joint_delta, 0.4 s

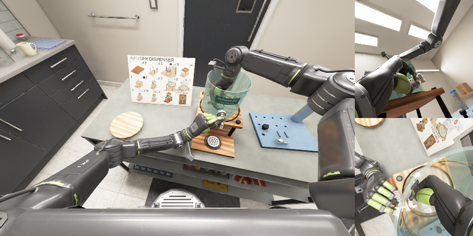R joints 95 36 -97 75 106 -89 17, 483 -192 189, -68 -12 -73, 65 37 -66, 0, tips 37 81 89, 20 41 119, 6 43 74, -10 40 66, -21 39 60. L joints 45 9 -90 73 47 55 1, 418 -193 175, 32 -95 0, 2 0 -100, 5, tips 15 -34 124, 15 -63 125, 7 -46 62, -10 -43 56, -22 -42 51. Torso joints 458. Base. Head 0 52. Camera 99 -2 601, 62 0 -78, 0 -100 0

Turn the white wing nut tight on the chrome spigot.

R490498498498495510498500t499503498i501506503m500500500r500500500l500500500 L501499500500502496501495t506465482i511547469m500500499r500500499l501500499 B500500500 E500500
